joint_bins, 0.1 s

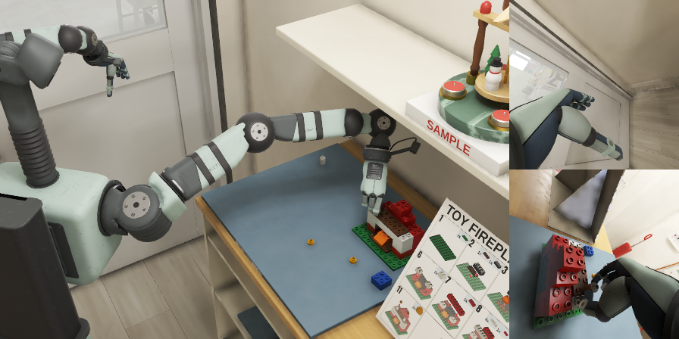R joints 119 35 -55 43 12 -95 106, 318 -677 91, -1 -1 -100, -100 -1 1, 7, tips 15 24 90, 15 51 92, 5 37 56, -8 35 50. L joints 155 10 53 93 57 -26 -8, 516 59 234, 0 0 -100, -100 0 0, 81, tips 13 10 103, 18 -89 104, 3 -89 105, -11 -90 102. Torso joints 648. Base. Camera -806 -761 1063, 75 25 -61, 28 -96 -5

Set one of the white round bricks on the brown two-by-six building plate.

128 128 128 128 128 128 128 44 127 125 128 127 131 128 128 128 128 128 128 128 128 128 128 128 128 128 128 255 128 128 128 128 128 128 128 128 128 128 128 128 128 128 128 128
